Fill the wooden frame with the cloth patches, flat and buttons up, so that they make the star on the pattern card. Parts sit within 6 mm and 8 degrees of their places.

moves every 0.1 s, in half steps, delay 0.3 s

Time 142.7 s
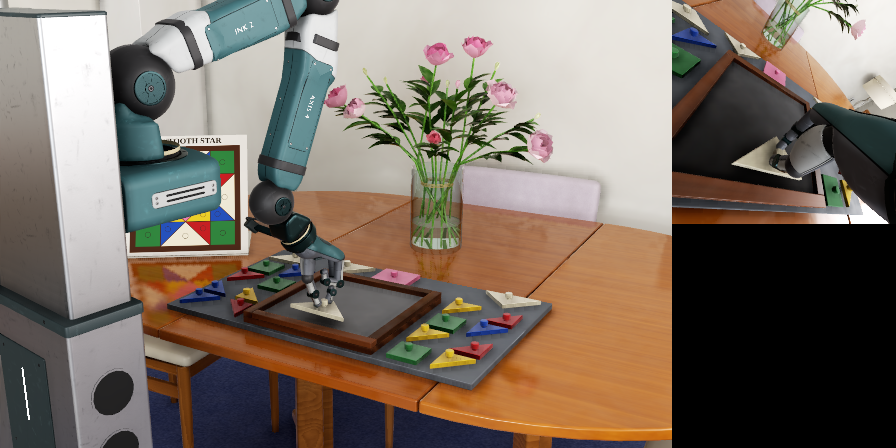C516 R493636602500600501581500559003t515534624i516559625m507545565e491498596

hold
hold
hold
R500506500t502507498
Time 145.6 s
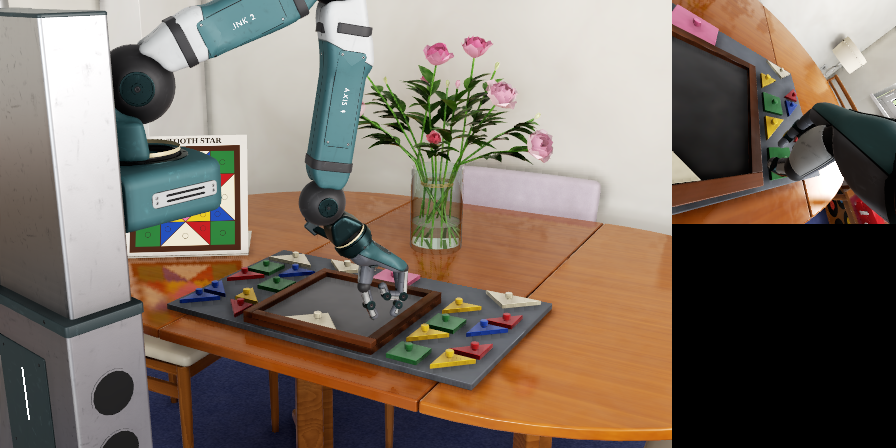C516 R524632577501600496596501530009t516529624i515565625m507542572e501493568

R505520491m500501501
Rm500501501
R500502498500500500500m500501501
hold
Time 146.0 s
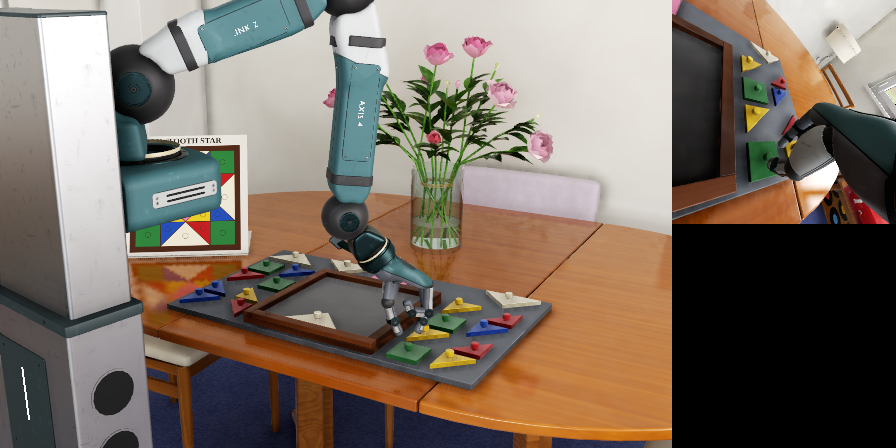C516 R530637572501600494597500526010t516529624i515565625m506543573e504497564

R500506500
R500516500
R500528500500498500500
R500532500
R500528500t499504500i500495500
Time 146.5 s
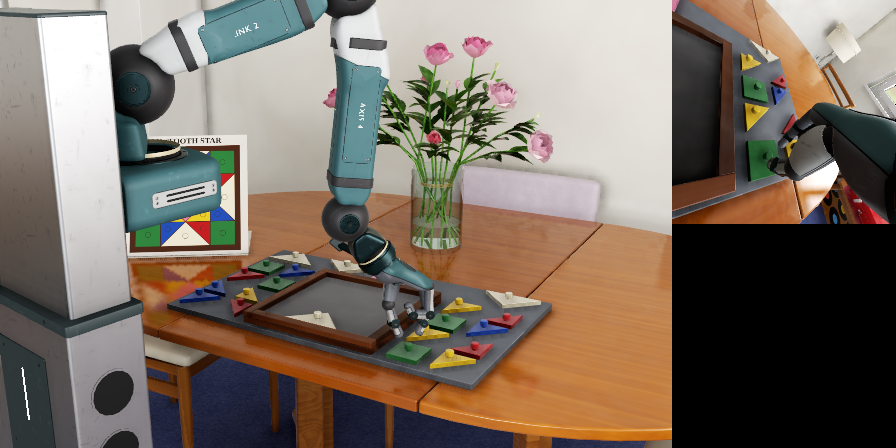C516 R530637572501600494597500526010t516529624i515565625m506543574e505498564

R500518500500500500500
Rt500504500i501495500
Rt500503500i501495500
Rt500503500i500495500
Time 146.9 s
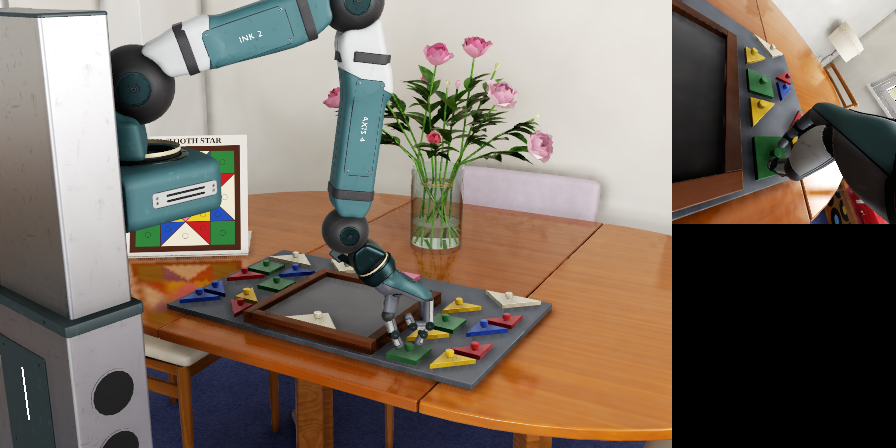C516 R530643572501600494596501526008t515531624i515563626m506543574e506503564

Rt500499500i500498499
Rt501504499i501495498m500500499
R498500500t501506498i501494497m500500497
R498482500t501507498i501494498
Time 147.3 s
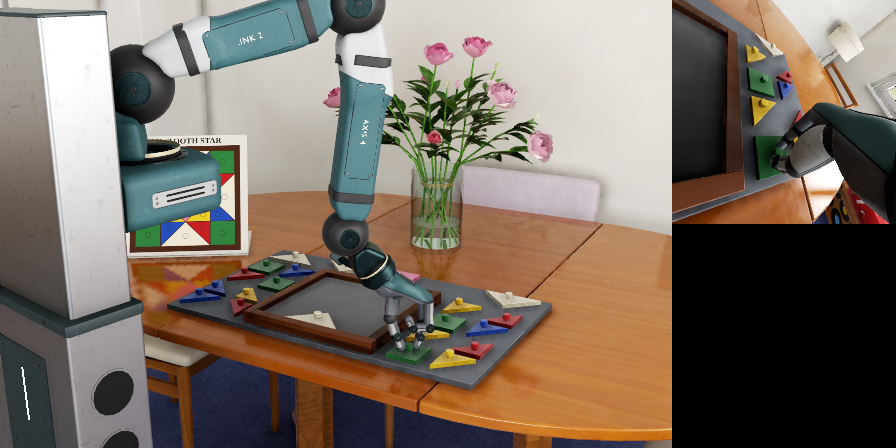C516 R530643572501600494596500526004t515533624i515560626m506544574e506503564

R497458505m500500497
R481440521504500501500m500500497
R461434542510502503500m500500497
R440452563515502504500m500500497
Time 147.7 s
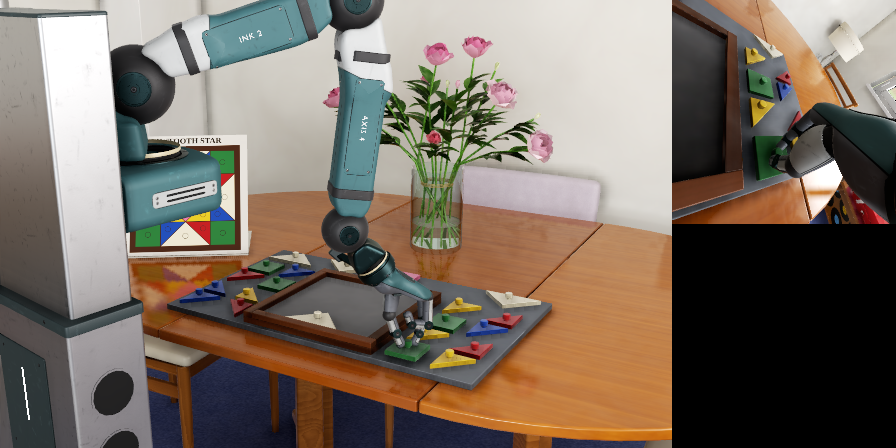C516 R530639572501600494596501527003t515534624i516559625m506544571e505499564

R427480574519500506500
R431514570517500506500m500500497
R445540558515500504500
R467552537
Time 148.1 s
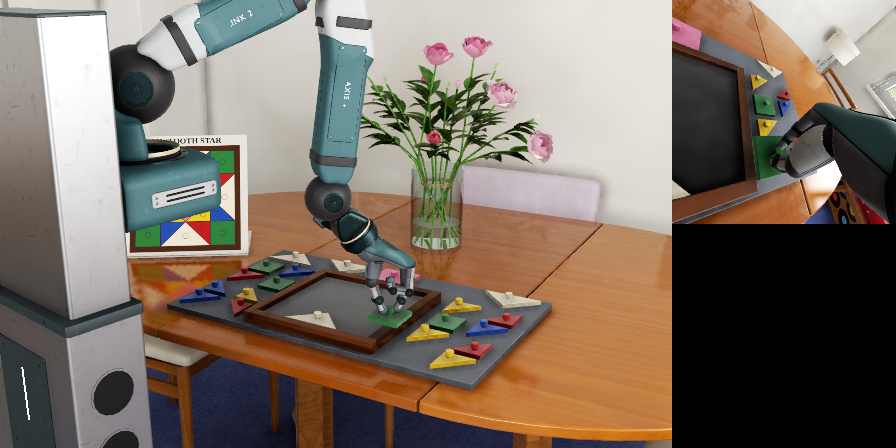C516 R519628583499600504597500526003t515534624i516559625m506544568e498489572

R486550518504500501500
R495538509
R497524508502500502500
R499512506
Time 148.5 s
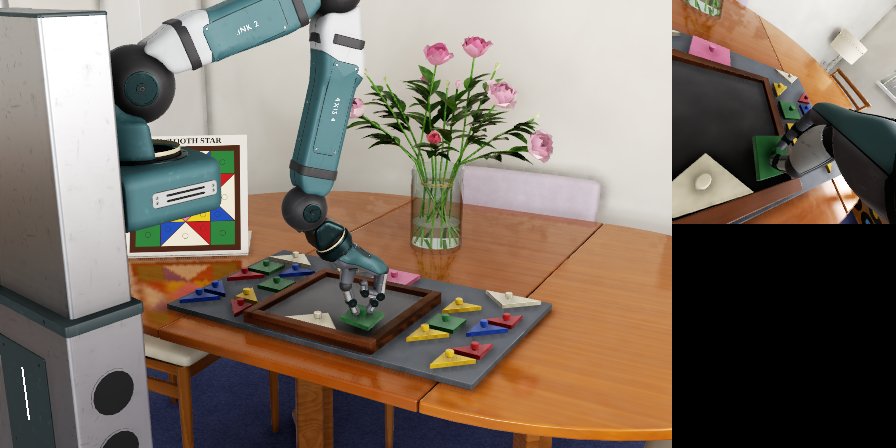C516 R511637592497599510597500526003t515534624i516559625m506544565e500499581

hold
R500504500
hold
hold
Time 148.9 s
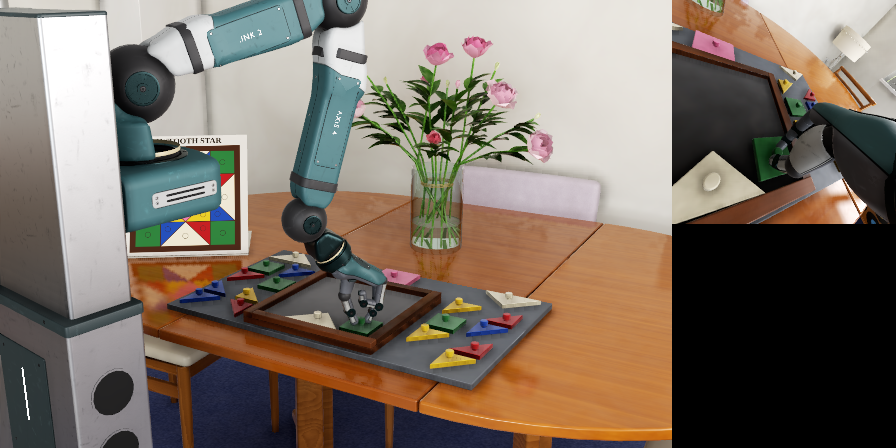C516 R511640593496599511597501526003t515534624i516559625m506544565e501503582

hold
R499502496502502500500
R501500492
R500500486498502500500
R502502484
R500504484496500499500
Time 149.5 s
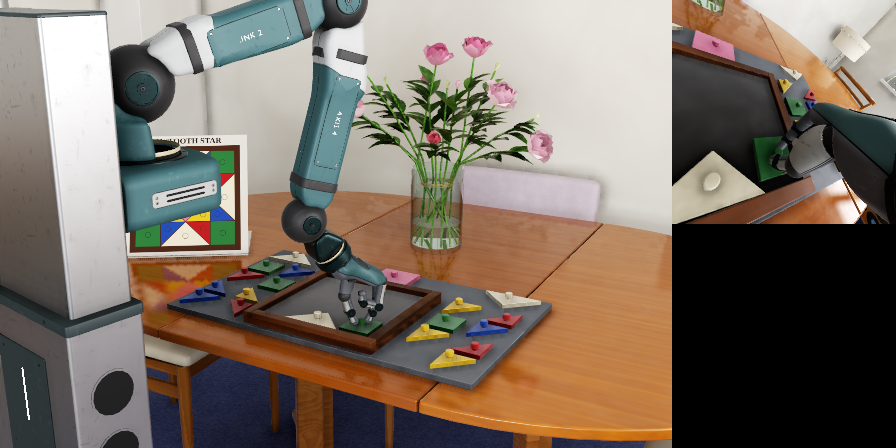C516 R511640592496599512597501525003t515534624i516559625m506544565e501503582

R500504486t500504499i501496499m500500499
R501504492t500501500i500498500
Rt500499500i500501500m500500501
Rt500497500i500503500m500500501
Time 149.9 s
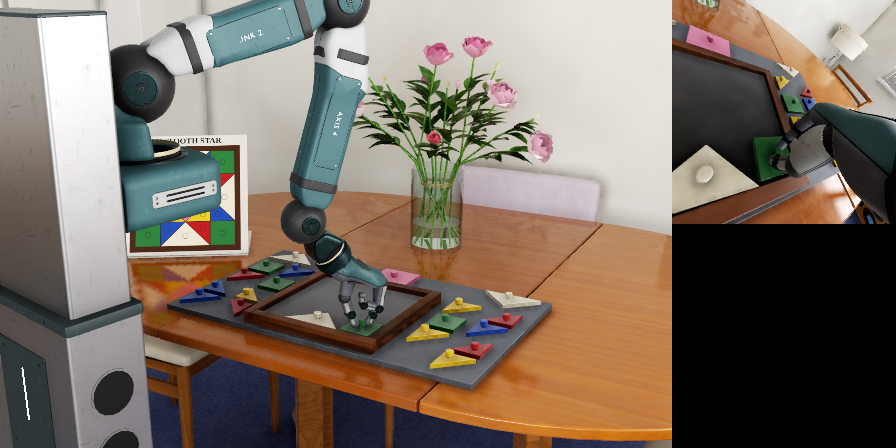C516 R511640589497599510597501525003t515534624i516559625m506544565e502503580

R500504500t500497500i500504500
R500504500
R500504500i499503500
R500500500
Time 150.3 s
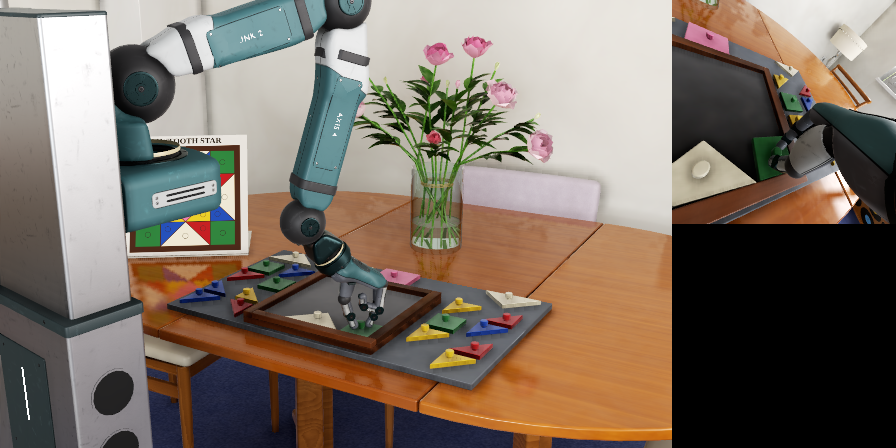C516 R511640588497600509597501525006t515531624i516561625m507544566e502503579

R497482506500496500500
R487462520500492500500i500502500m500500502
R467460553498480500500t500499500i500501500m500499503
R447470586498468500500m500498504
R434484606498460500500m500498504
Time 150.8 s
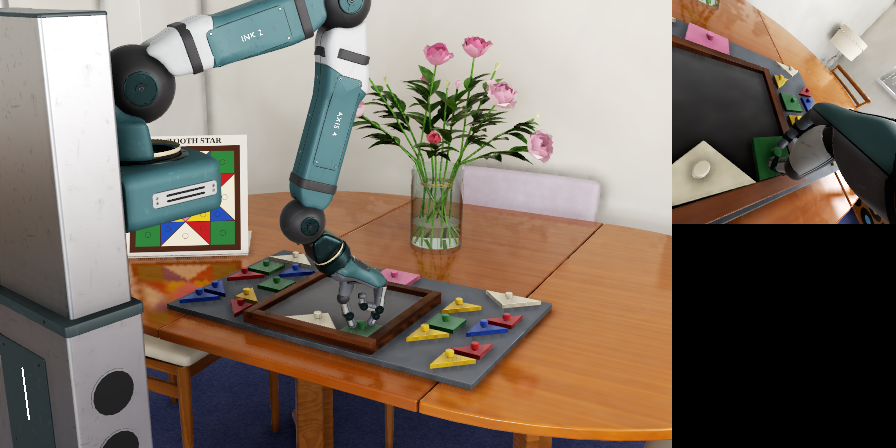C516 R510638589497600509597501526009t515530624i515564625m507544566e500499580

R428490613500458500500t500499500m500499503
R427496615500456498500m500500502
R425500617500456498500m500501502
R425502617500458500500
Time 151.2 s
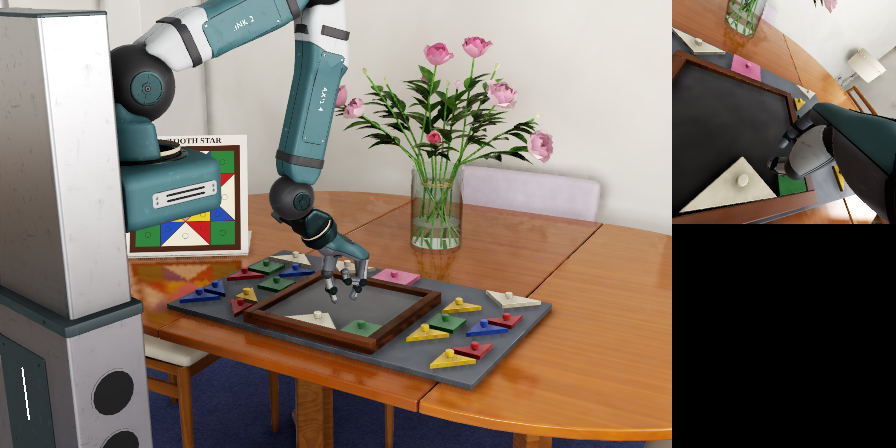C516 R500632606495600507588501548009t515529624i516565625m507542570e488493595

R423502617500462500500
R423506615500464500500m500501502
R425508613500464500500
R433514602500470500500
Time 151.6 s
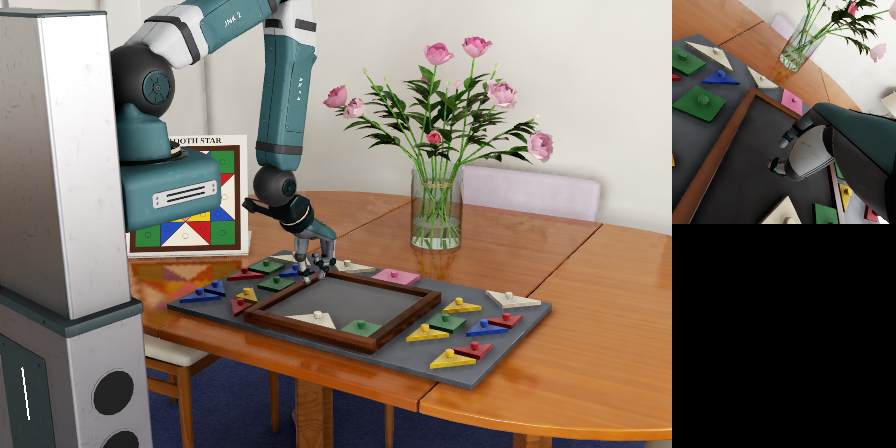C516 R486631629495600504570501572010t515529624i516565625m507542572e473492610

R445520582500476500500
R463526551500486500500
R479526527502494500500
R491518509
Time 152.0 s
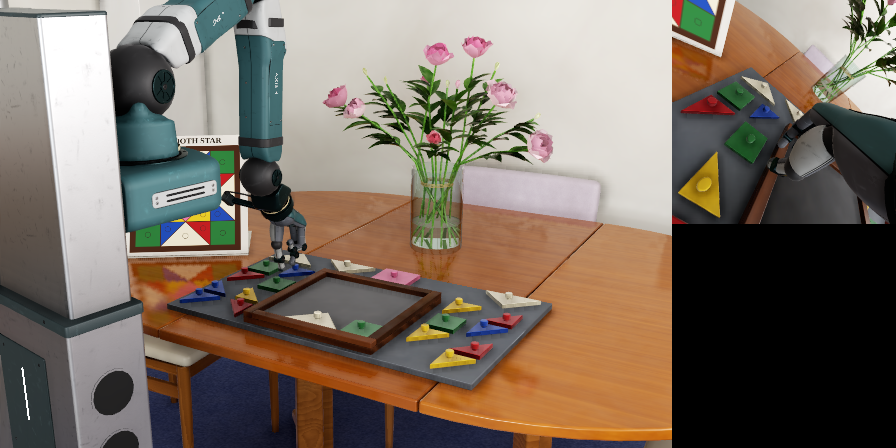C516 R472633650495600502551501586010t515529624i516565625m507543574e460494619

hold
R498504500500500500500
hold
R500504500
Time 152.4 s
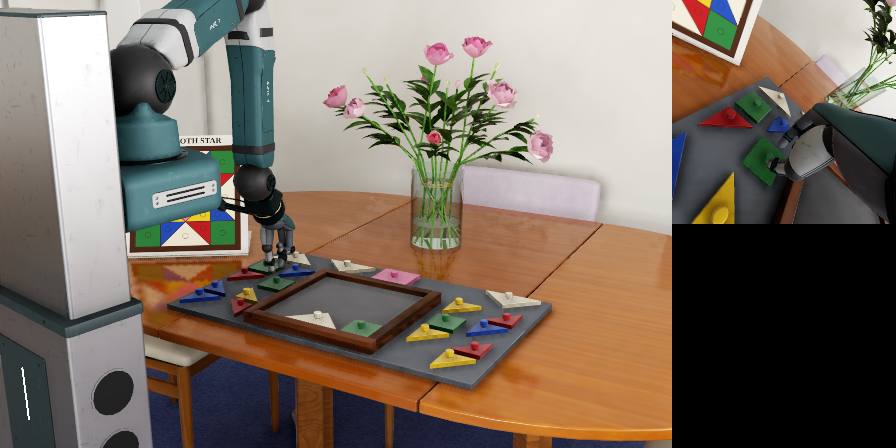C516 R469637655495600502547501588010t515529624i516565625m507543574e459498621

R502516500
R502528500500498498500
R502532500
R500528500t500504500i500496500
R500518498
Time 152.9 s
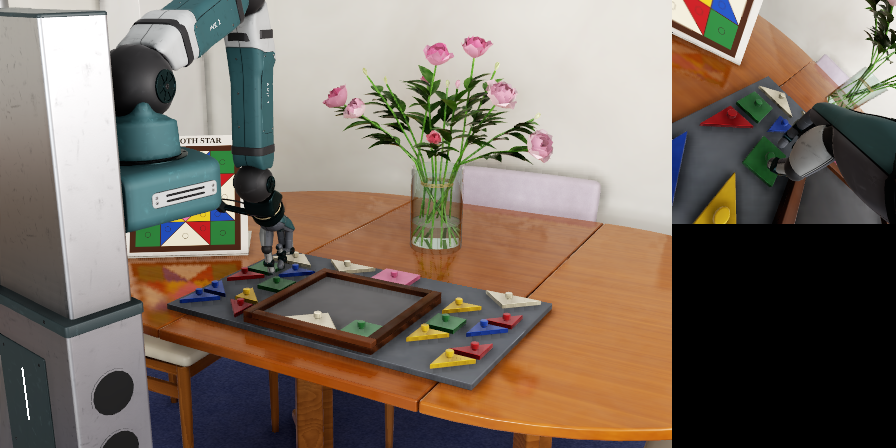C516 R469639655495600502547501588010t515529624i516565625m507543574e459500622

R500508500t500504500i500496500
R500504500t500504500i500496500
Ri500496500
Rt500499500i500499500
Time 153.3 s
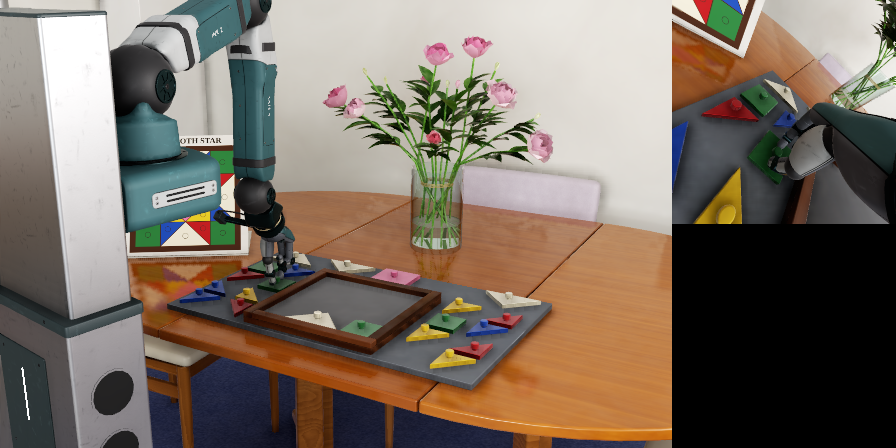C516 R469643655495600502546500589005t515532624i516562625m507543574e460504624

Rt500503499i501496499m500500499
R500498500t500505498i501494498m500500497
R502476498t500507498i501493498
R502448488m500500497
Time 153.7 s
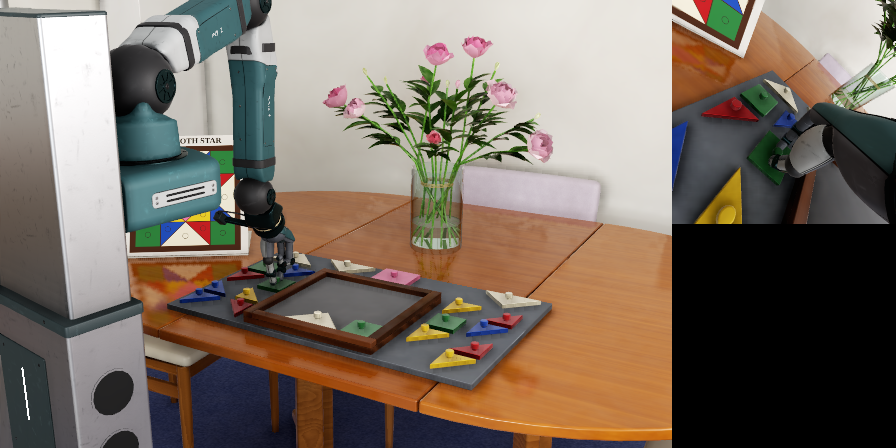C516 R469643655495600502546500589004t515533624i516560626m507543574e460504624

R508436453497498494500m500500497
R514440411495498491500m500500497
R522462382492498487500m500500497
R525486370492500485500
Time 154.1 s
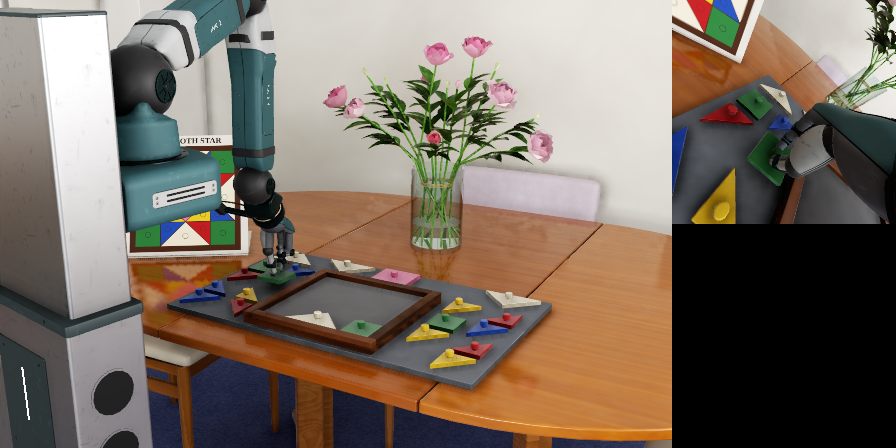C516 R469634651497600501546500589002t515534624i516559625m507544570e459495620

R523514374492502485500m500500497
R519534390492504487500
R514550427
R510556466495502497500t501506498m500501498
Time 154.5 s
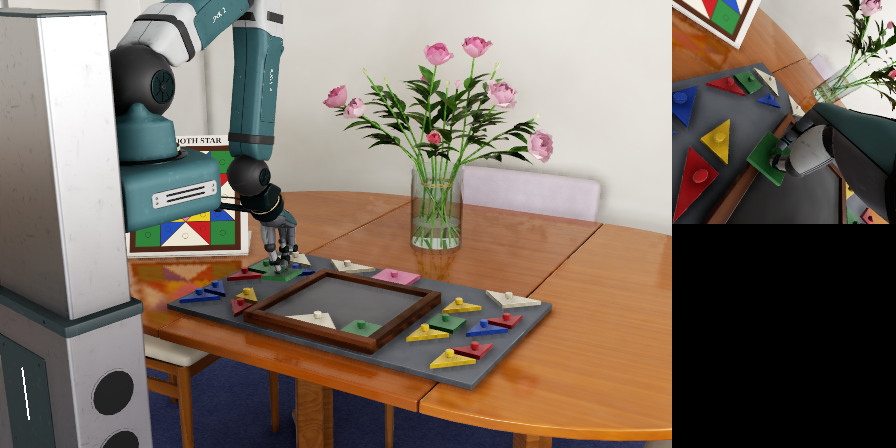C516 R474629626507600497546500589003t515534624i516559625m507544567e468491613

R509544489498500498500
R507526495497498496500
R505512495
hold
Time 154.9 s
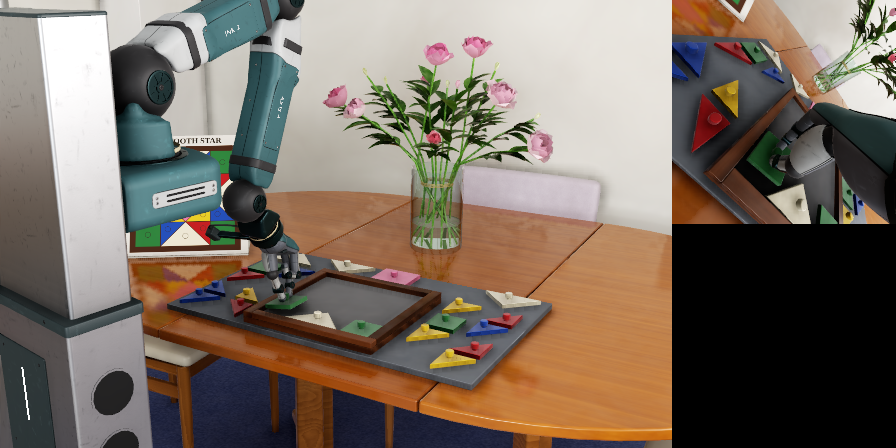C516 R476639617510599494547501588003t515534624i516559625m507545565e476503614

hold
hold
hold
R498502498
R493500495
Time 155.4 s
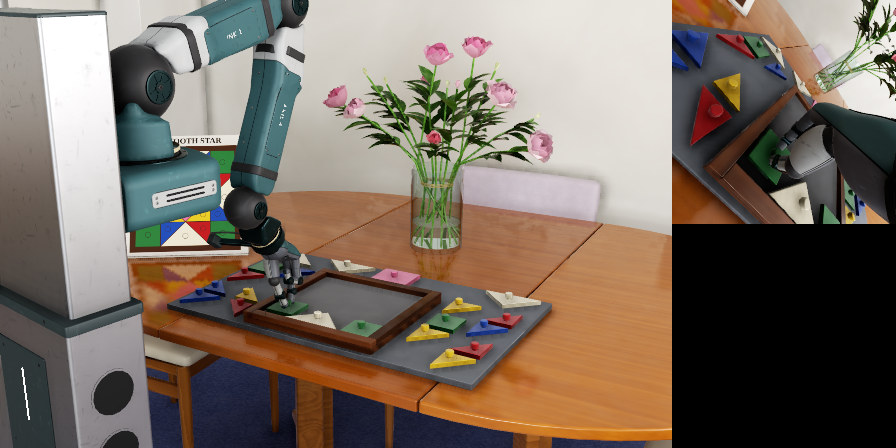C516 R476640616512599493546500589003t515533624i516558625m507545564e477504614

R489500491500500502500
R485502490
R485504490
R487504492502500502500t501505499i501496499
R493504495t500502500i500499500
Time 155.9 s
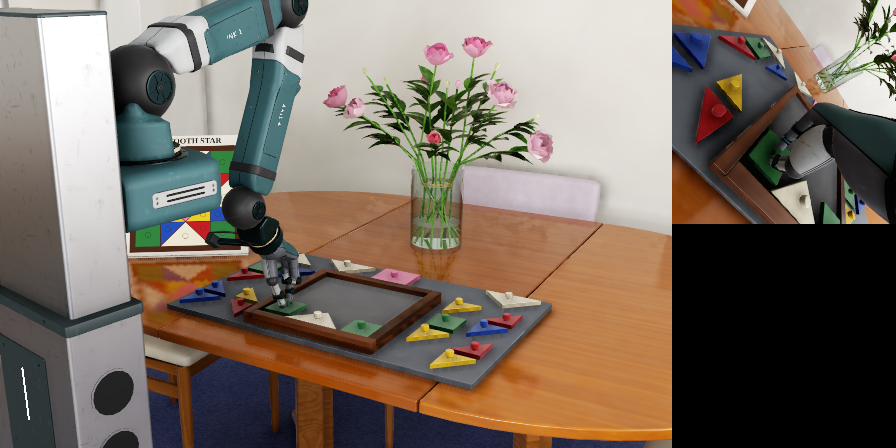C516 R475640615511599494546501589003t516533624i516559625m507545564e476505614

Rt500499500i500501500
Rt500496500i499503500
R500504500t500496500i499503500
Ri500503500
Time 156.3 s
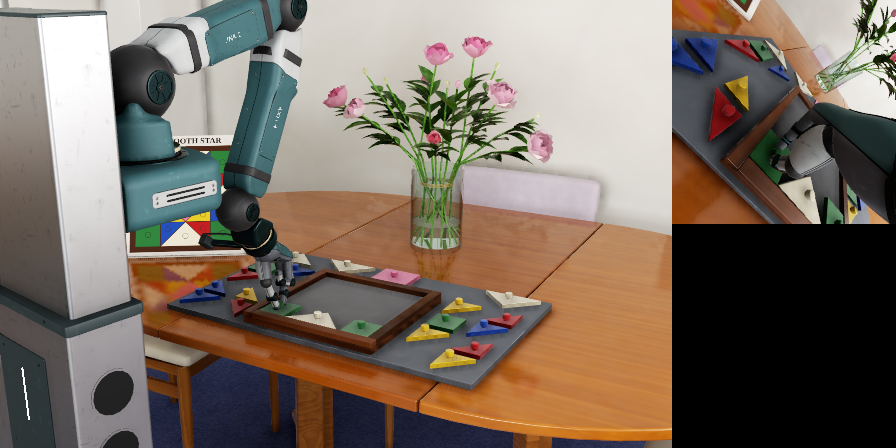C516 R473640614510599494547500588004t515533624i516559626m507545564e476506615

R500504500500500500500t500499500
R500500502
R503482508i500502500
R509464519500496498500i499503500m500500502
